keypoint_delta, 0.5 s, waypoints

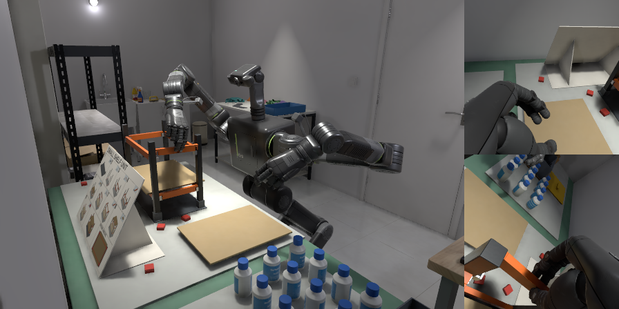R -197 315 1085, -19 98 -10, 45 -1 -89, 6, tips 15 34 124, 24 55 125, 6 54 125, -9 40 61, -19 36 57. L 97 357 883, -41 76 50, 77 0 64, 29, tips 15 -25 125, 24 -69 126, 7 -69 125, -10 -40 66, -21 -39 60. Base. Camera 598, 0 30 95, 100 0 0

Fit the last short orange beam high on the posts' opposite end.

R494504511503499489502499501t502520492i497490496m499490495r500500500l501500500 L500500500t500500500i500500500r500500500l500500500 B500500500
